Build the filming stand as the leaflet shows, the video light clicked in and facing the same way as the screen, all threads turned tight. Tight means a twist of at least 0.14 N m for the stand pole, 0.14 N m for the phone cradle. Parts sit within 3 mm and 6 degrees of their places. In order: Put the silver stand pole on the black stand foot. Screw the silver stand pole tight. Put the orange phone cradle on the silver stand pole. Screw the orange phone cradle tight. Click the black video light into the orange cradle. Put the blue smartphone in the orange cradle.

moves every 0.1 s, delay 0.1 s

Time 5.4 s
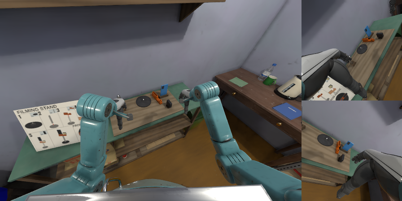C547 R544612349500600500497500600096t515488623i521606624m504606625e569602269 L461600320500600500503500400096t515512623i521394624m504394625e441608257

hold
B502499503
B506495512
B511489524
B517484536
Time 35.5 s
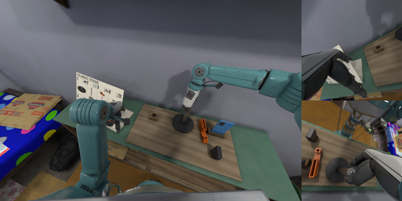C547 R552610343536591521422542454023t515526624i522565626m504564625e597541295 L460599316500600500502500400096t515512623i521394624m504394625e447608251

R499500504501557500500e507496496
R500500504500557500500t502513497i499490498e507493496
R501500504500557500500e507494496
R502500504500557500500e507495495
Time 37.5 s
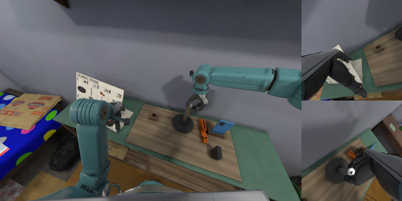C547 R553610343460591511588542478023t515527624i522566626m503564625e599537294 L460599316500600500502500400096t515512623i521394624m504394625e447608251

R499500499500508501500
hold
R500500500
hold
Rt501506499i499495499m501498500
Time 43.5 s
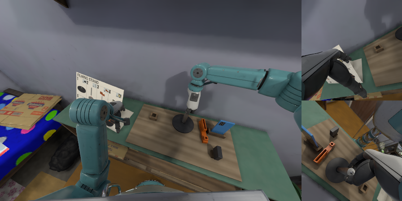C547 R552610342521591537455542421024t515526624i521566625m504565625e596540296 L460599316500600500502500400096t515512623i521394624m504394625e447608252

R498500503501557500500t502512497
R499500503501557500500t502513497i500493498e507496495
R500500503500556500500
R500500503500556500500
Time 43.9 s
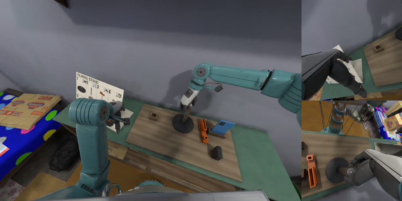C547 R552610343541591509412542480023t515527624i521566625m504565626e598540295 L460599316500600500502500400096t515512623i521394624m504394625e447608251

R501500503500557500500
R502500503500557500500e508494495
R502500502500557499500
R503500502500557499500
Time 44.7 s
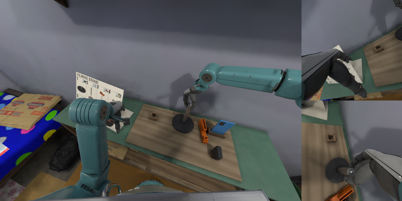C547 R552610344505591458489542590023t515527624i521566625m504565626e602536291 L460599316500600500502500400096t515512623i521394624m504394625e447608251

R503500498499557500500
R503500497499556500500
R502500497499556500500e495497504
R502500496499557500500
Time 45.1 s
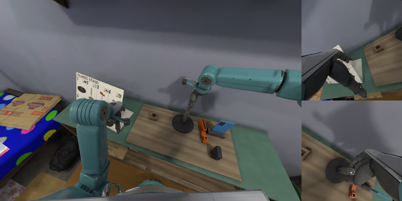C547 R553610343472591468558542569023t515527624i521566625m504565625e602536292 L459599316500600500502500400096t515512623i521394624m504394625e447608251

R501500496499557500500
R500500496499554500500
R500500497499549500500e492500506
R499500497499540500500
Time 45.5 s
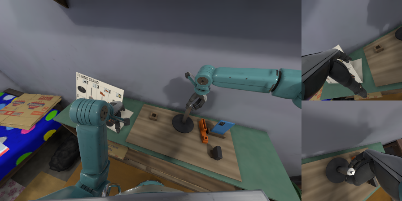C547 R553610343458591498590542506023t515527624i521566625m504565625e600537294 L459599316500600500502500400096t515512623i521394624m504394625e447608252

R499499498500529500500
R499500499500518500500
R500500500500508501500
hold
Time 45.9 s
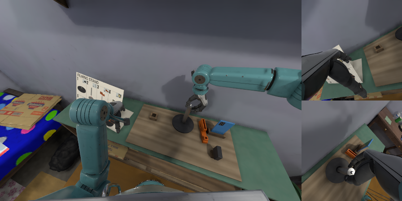C547 R553610343461591514586542472023t515527624i521566625m504565625e598537295 L459599316500600500502500400096t515512623i521394624m504394625e447608252

Rt502510498i499494499
Rt502511497i499493498
Rt501506499i500496499m500497499
R500500500500499500500t500501500i501500500m500501500
R500500501500494500500t500499500i500501500
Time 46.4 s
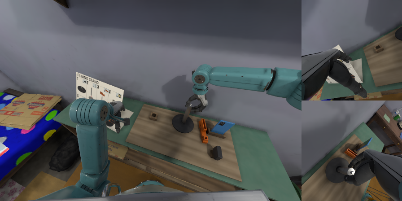C547 R553610343460591513586542472024t515526624i522567625m504565625e598537294 L460599316500600500502500400096t515512623i521394624m504394625e447608252

R500500501500488500500t500499500i500502500m500502500
R500500502500477501500t500498500i500502500m500503500
R500500503500465501500t500497500i500503500m500503500
R500500503500455500500i500503500m500503500e507497495
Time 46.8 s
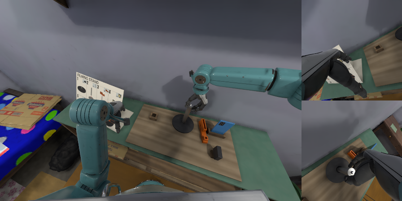C547 R553610343457590499590543501029t515524624i522570625m504568626e600537294 L460599316500600500502500400096t515512623i521394624m504394625e447608251

R499500503500448500500i500502500m500504500
R498500504500444500500i499500500
R498500503500443500500t500499500e505497496
R497500502501443500500
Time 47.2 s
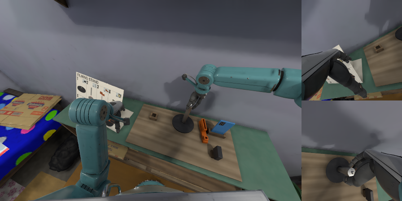C547 R553610343471590469563543565033t515523624i521571625m504571626e602536292 L460599316500600500502500400096t515512623i521394624m504394625e447608252

R496499502501443500500i500501500
R496500501500444500500
R497500500500444500500e500500500
R497500499500443500500
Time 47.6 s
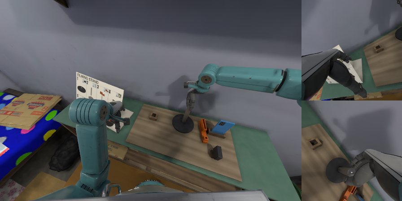C547 R552610343503591458495542590034t515522624i521572625m504572626e602536291 L460599316500600500502500400096t515512623i521394624m504394625e447608252

R496500499500443500500
R496501498500443500500
R497500497500443500500e495503504
R498500496500443500500
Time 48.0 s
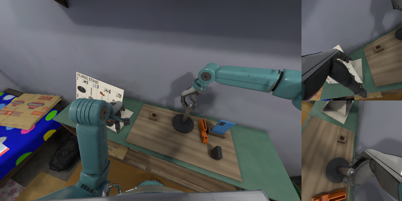C547 R552610343533591473429542557035t515522624i521572625m504572626e601538293 L460599316500600500502500400096t515512623i521394624m504394625e447608252

R499499497500443500500
R500500496500443500500e493504505
R500501496500444500500e492501505
R501500496500444500500
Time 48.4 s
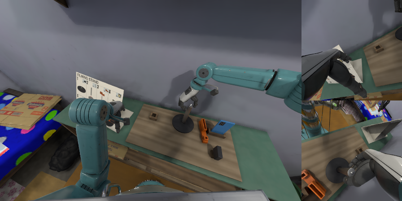C547 R552610343542591506410542486035t515522624i521572625m504572626e598540294 L460599316500600500502500400096t515512623i521394624m504394625e447608252

R502500497500443499500
R502500497500443499500
R503500497500443500500e496499503
R504500498500443500500
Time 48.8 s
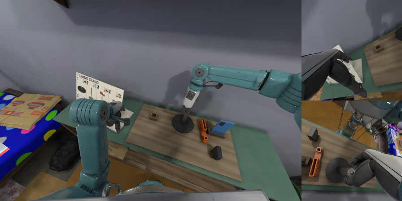C547 R552610342523591535450542425035t515522624i521572625m504572626e596541296 L460599316500600500502500400096t515512623i521394624m504394625e447608251

R504500499500443500500
R503500500500445500500e499496501
R503500501500449500500
R503500501500457500500
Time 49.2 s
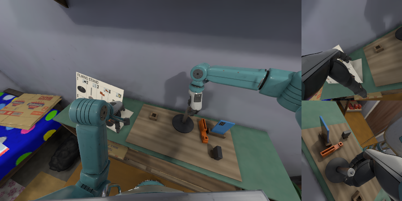C547 R552610342491591541519542411035t515522624i521572625m504572626e596539296 L460599316500600500502500400096t515512623i521394624m504394625e447608252

R503500500500467500500
R502500500500479500500
R500500501501491500500
hold
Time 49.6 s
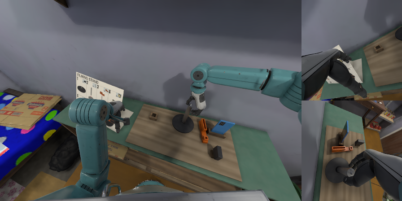C547 R553610342478591536547542423035t515522624i521572625m504572626e597539295 L460599316500600500502500400096t515512623i521394624m504394625e447608252

R500500500
hold
Rt500505500i500496500m500494500
hold
Rt500505500i500496500m500494500
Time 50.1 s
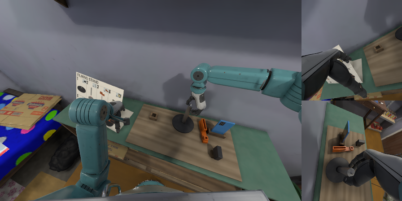C547 R553610342478590537547543423028t515525624i521569625m504568626e597539295 L460599316500600500502500400096t515512623i521394624m504394625e447608252

Rt500499500i500496500m500494500
Rt500499500i500498500m500494500
Rt500502499i501500500m500499499
R500500501t500508498i500498499m501499498
Rt501512497i500495498m501498498
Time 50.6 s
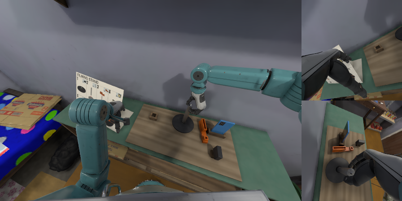C547 R553610342478590536547543423026t515525624i521568625m504565625e597539295 L460599316500600500502500400096t515512623i521394624m504394625e447608252

R500500500500505500500t501510498
R500500500500515500500m500496499
R499500499500527500500e497499502
R498500499500539500500t501510498m500495498
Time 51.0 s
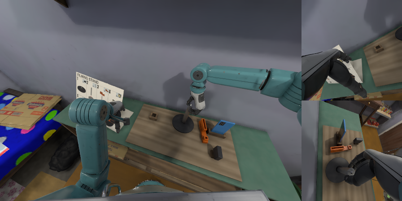C547 R553610342486591540530542415024t515527624i521567624m504565625e596539296 L460599316500600500502500400096t515512623i521394624m504394625e447608252

R497500500500548500500t501511497i499495499
R496500500500553500500t502512497i499494499m501494498e499502501
R496500501500555500500
R497500502500557500500
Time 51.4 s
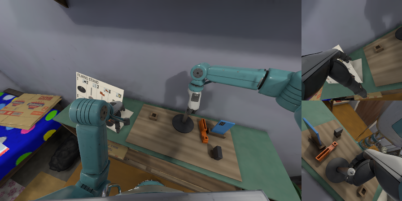C547 R552610342517591539464542417024t515527624i521567625m504565625e596540296 L460599316500600500502500400096t515512623i521394624m504394625e447608252

R498500502500557500500e504500497
R498500503501557500500
R499500503501557500500
R499500504500557500500e507496495
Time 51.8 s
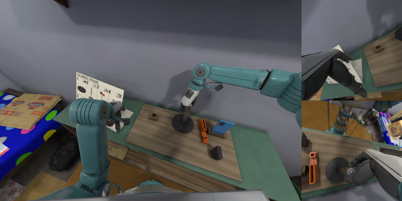C547 R552610343540591513414542471024t515527624i521567625m504565625e597541295 L460599316500600500502500400096t515512623i521394624m504394625e447608252

R500500504500557500500e507494496
R501500504501557500500e508494495
R502500503500557500500e508495494
R502500503500556500500
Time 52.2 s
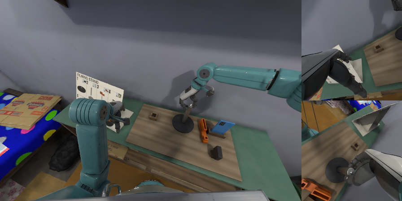C547 R552610343537591479421542544023t515527624i521567625m504565626e600538293 L460599316500600500502500400096t515512623i521394624m504394625e447608252

R503500502500557500500t502510498
R503500502500557500500t502512498m500494498e504493497
R504500501499557500500
R504500500499557500500t502512497
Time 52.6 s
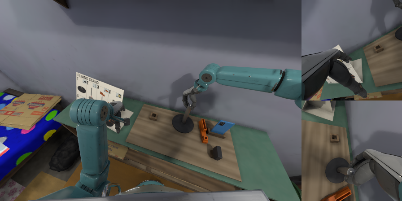C547 R552610344509591459479542588023t515527624i521567625m504565626e602537291 L460599316500600500502500400096t515512623i521394624m504394625e447608251

R504501500500557499500t502508498i500496499m500495498
R504501499500557499500t502509498i500495499e498497502
R503500498499557500500t501509498e497498503
R503500498499557500500t501510498
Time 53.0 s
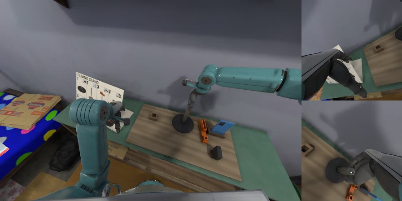C547 R553610343476591465551542575023t516527624i521567625m503564625e602535292 L459599316500600500502500400096t515512623i521394624m504394625e447608252

R502500497500557500500t501512497i500494498e495501504
R502501496500557500500m501495498
R501501497500554500500t502512497e493501505
R500501497499549500500t502508498i499496499m501496499
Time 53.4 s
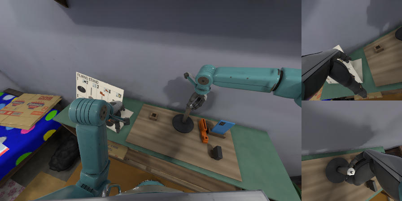C547 R553610343459591494590542514023t515527624i522566624m504564625e600536293 L460599316500600500502500400096t515512623i521394624m504394625e447608252

R500500498499540501500t502510498
R500500499500530501500t502511497i499495499
R500500500500519500500t502513497i499494499m500495498
hold
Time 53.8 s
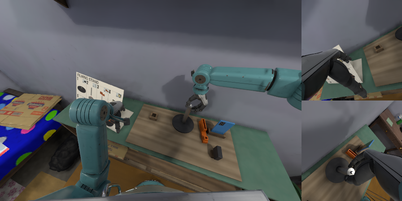C547 R553610343460591513587542473023t515527624i521567625m504564625e599537294 L460599316500600500502500400096t515512623i521394624m504394625e447608252

Rt502512497
hold
hold
Rt501506499i500497499m500498499
R501501501500497501500t500501500i501500500m500500501
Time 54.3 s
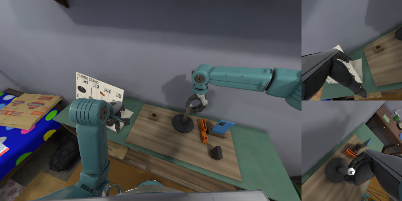C547 R553610343461591513586541471023t515527624i521567625m503564625e598537295 L460599316500600500502500400096t515512623i521394624m504394625e447608252

R501501501500491501500t500499500i500501500m500501500
R501500502501483501500t500499500i500502500m500502500e503497498
R500500503501470500500t500498500i499503500m500503500
R500500503500458500500t500498500i500503500m500504500
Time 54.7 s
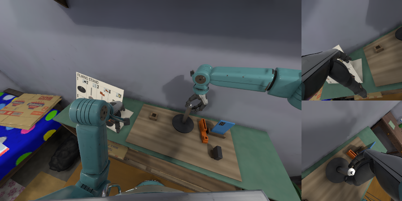C547 R553610343458591503591542494028t515525625i521569625m503566625e599537294 L460599316500600500502500400096t515512623i521394624m504394625e447608252

R499500503500450500500t500497500m500504500e505495496
R499500503500445500500m500505500
R498499504500443500500
R497501503500443500500m501502500
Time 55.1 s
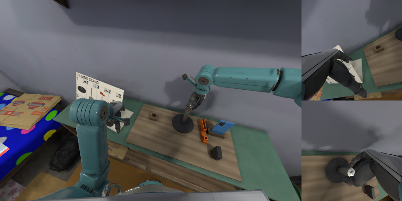C547 R553610344468591472569542559034t515522624i521571625m503571625e601536292 L460599316500600500502500400096t515512623i521394624m504394625e447608251

R496500502500442500500i500501500e504499497
R496500501500442500500e503500498
R496499501500443500500e501500499
R497500500500443500500e500503500
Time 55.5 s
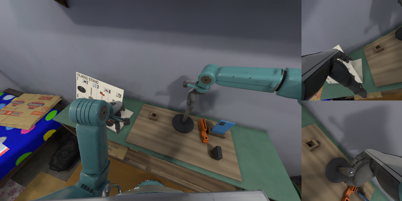C547 R552610343500590457502543590035t515522624i521572625m504572625e602536292 L460599316500600500502500400096t515512623i521394624m504394625e447608252

R496500499500442501500
R496501498500442500500
R497500497500442500500e495502504
R498500496500442500500
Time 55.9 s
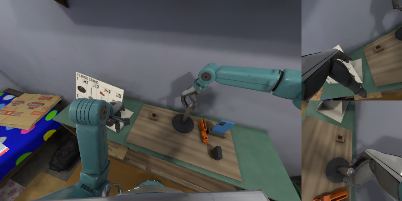C547 R552610343531590471433543561035t515522624i521572625m504572625e601538292 L460599316500600500502500400096t515512623i521394624m504394625e447608252

R498500496500442500500
R499500496500443500500
R500500497500443500500e492502505
R501500496500442500500
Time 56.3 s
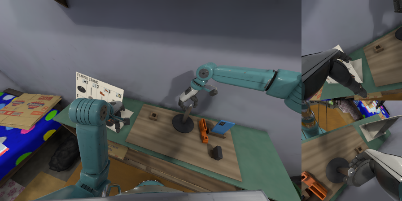C547 R552610343542591504410542491035t515522624i521572625m504572625e598540294 L460599316500600500502500400096t515512623i521394624m504394625e447608252

R502500496500442500500
R502501496500442500500e494501504
R503500498500442499500e494499504
R504499498500442499500
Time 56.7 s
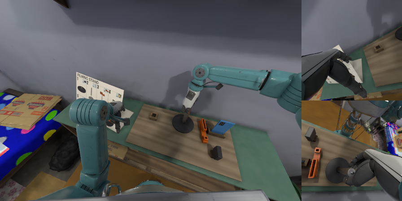C547 R552610343525591534447542426035t515522624i521572625m504572625e596540296 L460599316500600500502500400096t515512623i521394624m504394625e447608251

R504500499500443500500e499498501
R504500500500443500500e500496500
R504500500500446500500e500496500
R503500501500451500500e501496499
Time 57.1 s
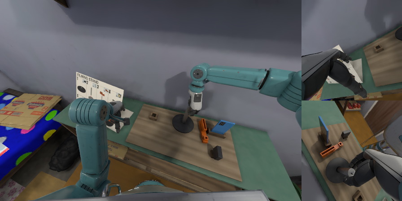C547 R553610342491591541518542411035t515522624i521572625m504572625e596539296 L460599316500600500502500400096t515512623i521394624m504394625e447608252

R502500501500461500500
R502500501500472500500
R501500501500485500500
hold
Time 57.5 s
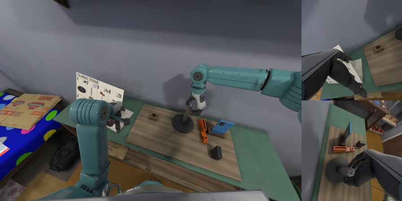C547 R553610343475591534554542427035t515522624i521572625m504572625e597539296 L460599316500600500502500400096t515512623i521394624m504394625e447608251

hold
hold
Rt500506500i500496500m500495500
hold
Rm500495500
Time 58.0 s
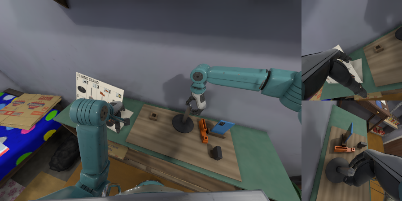C547 R553610343475591534554542427028t515525625i521569625m504569625e597539296 L460599316500600500502500400096t515512623i521394624m504394625e447608251

Rt500500499i500496500m500495500
Rt500499500m500495500
Ri500501500m500497500
Rt501510498i500497499m500498499
Rt501519495i500493498m500497498
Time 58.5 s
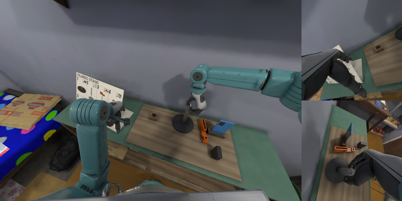C547 R553610343475591534554542427026t515525625i521568625m504565626e597539296 L460599316500600500502500400096t515512623i521394624m504394625e447608251

Rt501515496i500493498
Rt501514496i499492498m500495497
R500500499501506500500m500494498
R499500499501516500500t501514496
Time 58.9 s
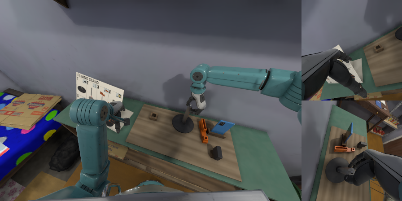C547 R553610343476591535552542425023t515528624i521567625m504566625e596539296 L460599316500600500502500400096t515512623i521394624m504394625e447608251

R498500499500529500500t501515496i500491498
R497500499500541500500t501516496m501494498e497500502
R496500499501551500500t501518495i500490497
R496500500501557501500
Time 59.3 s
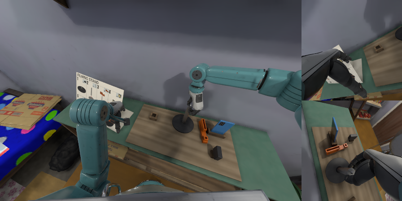C547 R552610343499591542504542409023t515528624i522566625m504566625e595540296 L460599316500600500502500400096t515512623i521394624m504394625e447608251

R496501501500560501500m500493497
R496500502500561500500e502500499
R496500502501561500500t503519494i499490497e504497498
R497500503501561500500t503521494i499489497m501492498e506498496
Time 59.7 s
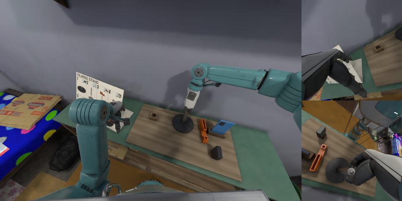C547 R552610343532591528433542439022t515528624i522566625m504565625e596540296 L460599316500600500502500400096t515512623i521394624m504394625e447608252

R498500504501561500500
R499500504500561500500
R500501504500561500500e508495495
R501501504500561500500e507493496
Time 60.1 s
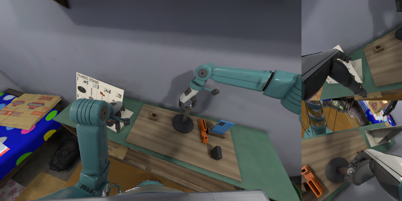C547 R552610343541591493410542515022t515528624i522566625m504565625e599540294 L459599316500600500502500400096t515512623i521394624m504394625e447608251

R502500503500560499500e507493495
R502500503500560499500
R503501502499561500500
R503501502499562500500e503495498
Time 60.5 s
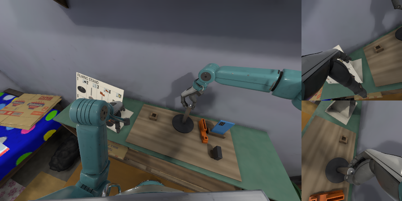C547 R552610344521591464454542579022t515528624i522566625m504565625e602538292 L460599316500600500502500400096t515512623i521394624m504394625e447608251

R504501501499561500500
R504501500499561499500
R504501499499558499500e498495501
R503501498499553500500
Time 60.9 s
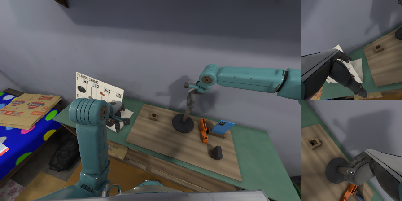C547 R553610344485591461531542585022t515528624i522566625m504565625e603536291 L460599316500600500502500400096t515512623i521394624m504394625e447608252

R502500498499543500500
R501501499499532500500
R500501499499520500500
R500500500
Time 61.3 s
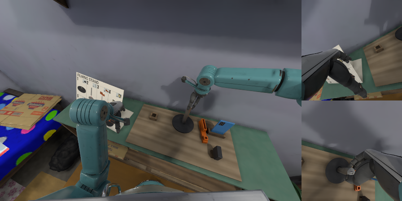C547 R553610343469591473568541560022t515528624i522566625m504565625e602536292 L460599316500600500502500400096t515512623i521394624m504394625e447608252

hold
R500501500499500501500
hold
R500501500499504501500
R500501500499510501500
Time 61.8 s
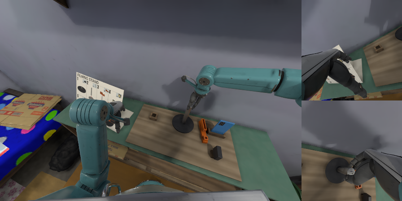C547 R553610343468591473569542559022t515528624i522566625m504565625e601536292 L460599316500600500502500400096t515512623i521394624m504394625e447608252

R500500499500514501500
R500500499500516501500
R500501499499516501500e498499502
R500501499499516501500
